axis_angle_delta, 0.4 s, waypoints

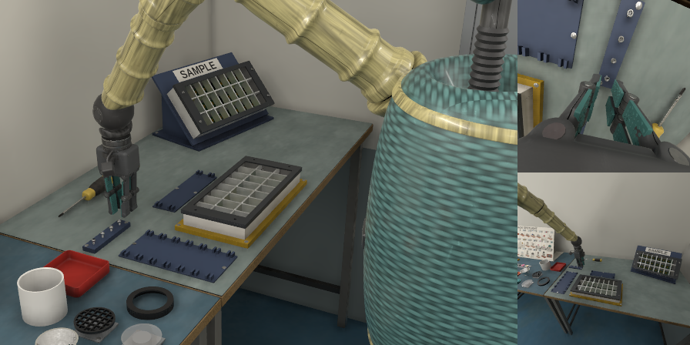R 756 -307 56, -1 -3 -100, 98 -21 0, 21. Base. Camera 185 1008 790, 17 -89 -42, -98 -20 2

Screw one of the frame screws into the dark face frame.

position: 0.1 0.1 -1.9; rotation: -0.73 0.06 -0.68 0.8
